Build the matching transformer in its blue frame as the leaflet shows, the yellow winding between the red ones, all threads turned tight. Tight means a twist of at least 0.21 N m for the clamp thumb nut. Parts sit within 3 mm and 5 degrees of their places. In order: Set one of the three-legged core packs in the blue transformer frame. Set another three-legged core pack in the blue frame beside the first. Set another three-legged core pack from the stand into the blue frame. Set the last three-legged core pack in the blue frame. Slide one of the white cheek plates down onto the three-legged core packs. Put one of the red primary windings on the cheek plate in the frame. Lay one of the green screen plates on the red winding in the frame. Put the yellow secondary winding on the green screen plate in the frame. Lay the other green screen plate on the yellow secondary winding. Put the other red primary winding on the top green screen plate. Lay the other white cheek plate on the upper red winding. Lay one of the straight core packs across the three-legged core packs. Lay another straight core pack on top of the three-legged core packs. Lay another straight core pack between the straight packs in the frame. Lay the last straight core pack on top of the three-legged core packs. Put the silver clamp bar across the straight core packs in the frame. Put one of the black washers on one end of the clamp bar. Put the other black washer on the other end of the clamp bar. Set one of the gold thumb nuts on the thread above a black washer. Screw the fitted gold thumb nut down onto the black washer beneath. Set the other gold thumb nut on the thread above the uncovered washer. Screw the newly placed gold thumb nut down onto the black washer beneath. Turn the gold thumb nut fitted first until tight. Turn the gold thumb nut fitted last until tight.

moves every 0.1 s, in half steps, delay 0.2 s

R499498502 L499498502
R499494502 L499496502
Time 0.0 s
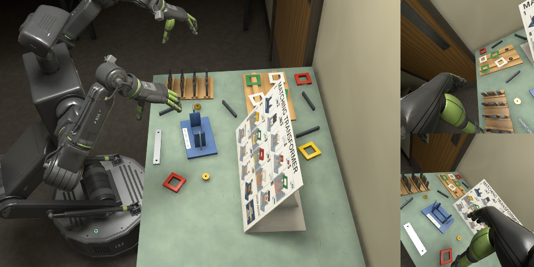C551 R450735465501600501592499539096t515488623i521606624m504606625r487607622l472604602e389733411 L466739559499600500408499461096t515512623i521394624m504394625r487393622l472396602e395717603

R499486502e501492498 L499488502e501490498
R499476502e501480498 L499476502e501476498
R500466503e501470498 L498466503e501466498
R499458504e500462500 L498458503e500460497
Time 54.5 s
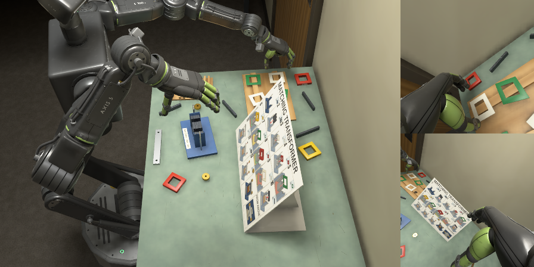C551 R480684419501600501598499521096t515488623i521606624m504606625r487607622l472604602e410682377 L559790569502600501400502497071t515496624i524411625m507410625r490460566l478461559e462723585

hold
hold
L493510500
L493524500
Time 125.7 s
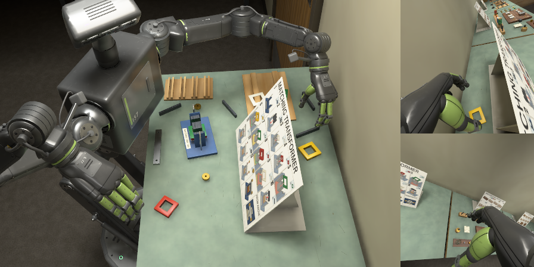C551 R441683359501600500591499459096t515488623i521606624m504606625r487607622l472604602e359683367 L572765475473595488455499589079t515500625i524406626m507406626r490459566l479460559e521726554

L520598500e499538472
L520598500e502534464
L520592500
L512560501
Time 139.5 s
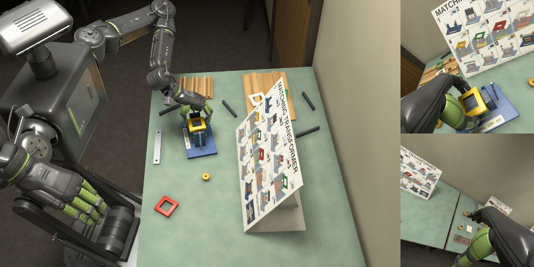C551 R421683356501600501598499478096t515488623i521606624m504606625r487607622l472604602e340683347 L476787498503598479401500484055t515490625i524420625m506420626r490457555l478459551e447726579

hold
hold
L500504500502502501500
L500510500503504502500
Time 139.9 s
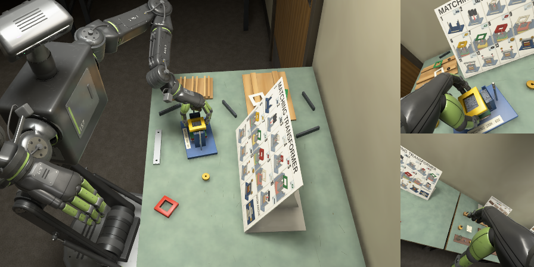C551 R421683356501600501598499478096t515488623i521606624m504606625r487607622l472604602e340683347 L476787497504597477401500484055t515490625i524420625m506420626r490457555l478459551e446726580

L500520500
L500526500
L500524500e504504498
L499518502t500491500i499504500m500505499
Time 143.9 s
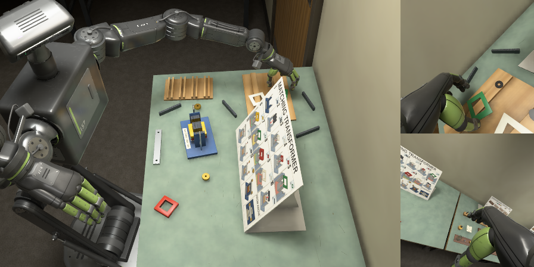C551 R421683356501600500598499478096t515488623i521606624m504606625r487607622l472604602e340683347 L558793545502600500402501522070t515496625i524410625m506411626r490460567l479461559e462728562

L498500499
hold
L498498499
hold
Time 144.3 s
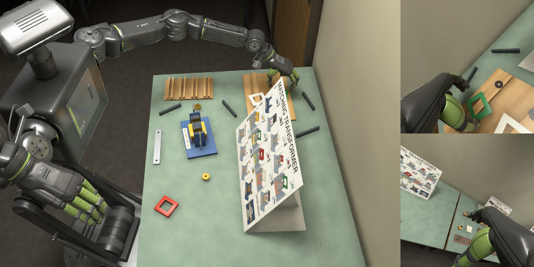C551 R422683356501600500598499478096t515488623i521606624m504606625r487607622l472604602e340683347 L558794545501600500402501522070t515496625i524410625m506411626r490460567l479461559e462728562

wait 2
L497518500
L499538502
L500544500
L500534500
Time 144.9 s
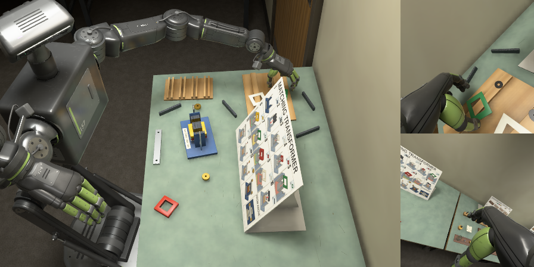C551 R422683356501600500598499478096t515488623i521606624m504606625r487607622l472604602e340683347 L558797545501600500402501522070t515496625i524410625m506411626r490460567l479461559e462730560

L497524500
L497512500
L497504500
hold
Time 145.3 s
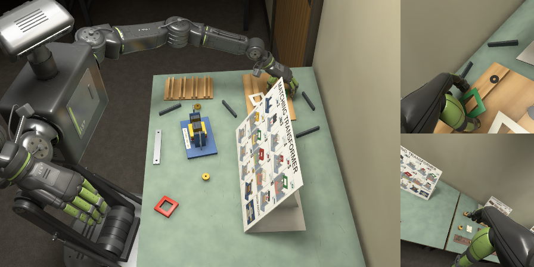C551 R422683356501600500598499478096t515488623i521606624m504606625r487607622l472604602e340683347 L558804545501600500402501522070t515496625i524410625m506411626r490460567l479461559e463733558

hold
Lt500495500i500506500m500506500
Lt500489500i500512500m500512500
Lt500489500
Lt500497500i500502500m500501499r500500499
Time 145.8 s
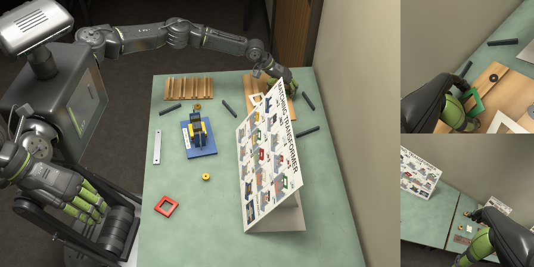C551 R422683356501600500598499478096t515488623i521606624m504606625r487607622l472604602e340683347 L558804545501600500402501522065t515494625i524414625m506414626r490460567l479461559e463734557

Lt500497500m500499499r500500497l500500498e502492497
L499494502t501496500
L499486502t501495500i499502500m500503500r500500497l500500497
L498480499i499503500r500500497
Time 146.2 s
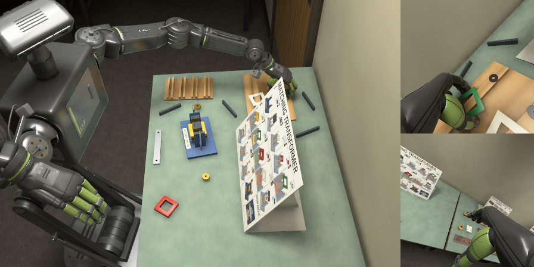C551 R422683356501600500598499478096t515488623i521606624m504606625r487607622l472604602e340683347 L558804545501600500402501522058t515490625i524417625m506417625r490460565l479461558e463732557

L497472500t500496500r500500497l500499498
L498468503t500495500i500503500
L498470503r500499498l500499498
L498480499
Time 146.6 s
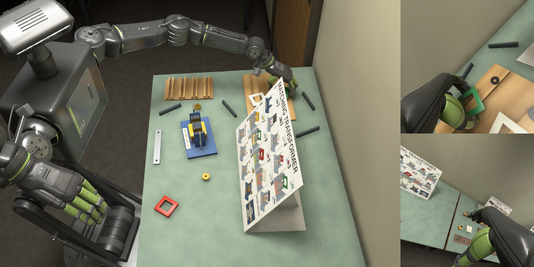C551 R422683356501600500598499478096t515488623i521606624m504606625r487607622l472604602e340683347 L558800544501600500402501522057t515490625i523418625m506418626r490460562l479460555e462730560

hold
hold
L499498502
hold
L492474497500498500500
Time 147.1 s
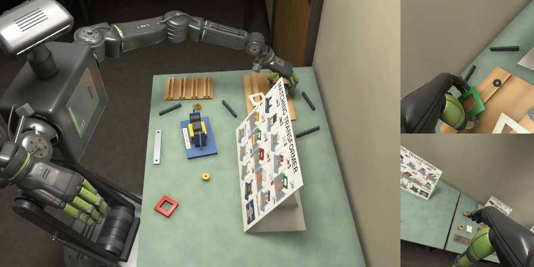C551 R422683356501600500598499478096t515488623i521606624m504606625r487607622l472604602e340683347 L558797544501600500402501522057t515490625i524418625m506418626r490459560l478460554e462729560

L483434489504494501500
L466412479507490500500t499495500
L441420465507488500500
L420446453508488503500
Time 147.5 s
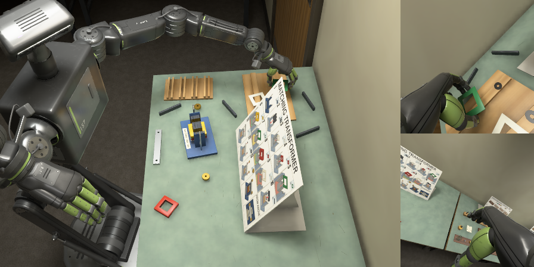C551 R422683356501600500598499478096t515488623i521606624m504606625r487607622l472604602e340683347 L555786542501600503402501518057t515490625i524418625m506418626r490459560l478460554e459721567

L410470446506488505500
L408488442506488505500e478482526
L407496441508488503500e485486516
L404500441508488506500e494488508
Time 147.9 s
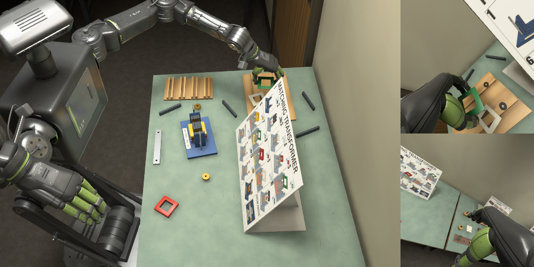C551 R422683356501600500598499478096t515488623i521606624m504606625r487607622l472604602e340683347 L537778532499600509400498509057t514490625i524418625m506418626r490459560l478460554e453715575

L404500441508488506500e501494498
L404502441506488505500
L404506441506488505500
L405508442508488506500
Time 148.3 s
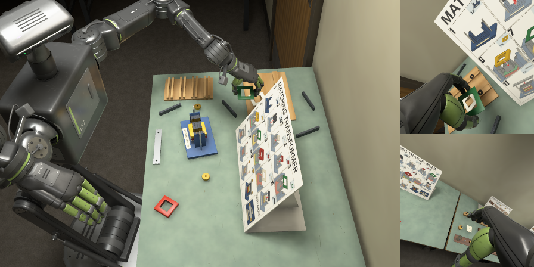C551 R422683356501600500598499478096t515488623i521606624m504606625r487607622l472604602e340682347 L517778520496599514400496500057t514490625i524418625m506418626r490459560l478460554e452714576

L405510442508488506500
L405514442507488508500
L407518441507488508500e541510446
L405520442507488508500e544510436
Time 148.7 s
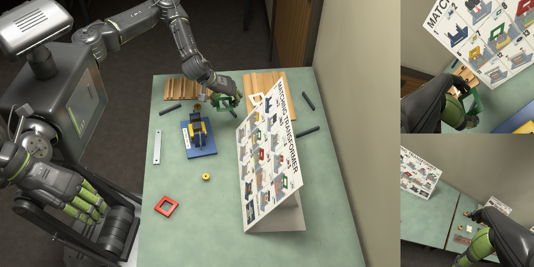C551 R422683356501600500598499478096t515488623i521606624m504606625r487607622l472604602e340682347 L497780508492598519401494490057t514490625i524418625m506418626r490459560l478460554e457716570

L405518442508490506500
L427514457505494504500
L465508480502496504500
L491502498500498503500
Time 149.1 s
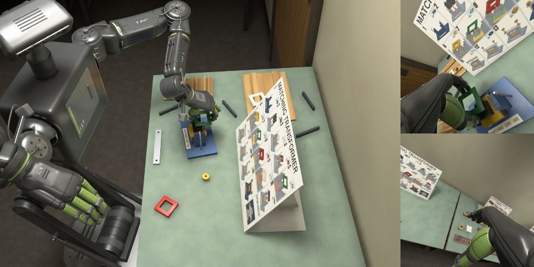C551 R422684356501600501598499478096t515488623i521606624m504606625r487607622l472604602e340682347 L479784496488597523402492483057t514490625i524418625m506418626r490459560l478460554e466719556

hold
hold
L499498502
L499500502t501495500
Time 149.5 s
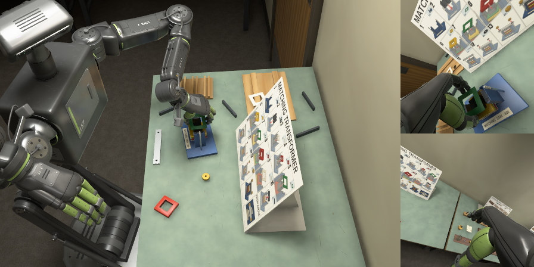C551 R422683356501600500598499478096t515488623i521606624m504606625r487607622l472604602e340682347 L478784496487596523402491482057t514490625i524418625m506418626r490459560l478460554e466719555

L499506502497500498500
L498514503495500496500
L498514503
L499510502
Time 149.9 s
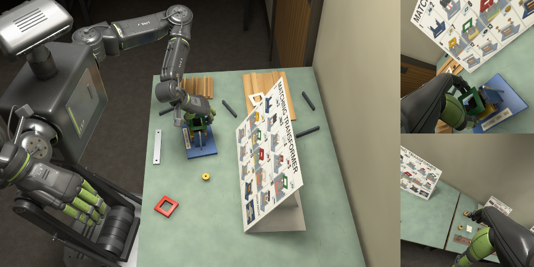C551 R422684356501600501598499478096t515488623i521606624m504606625r487607622l472604602e340683347 L478786496488597521402491483057t515490625i524418625m506418626r490459560l478460554e466721556

L500504500
L500502497
L498502499
L499504502
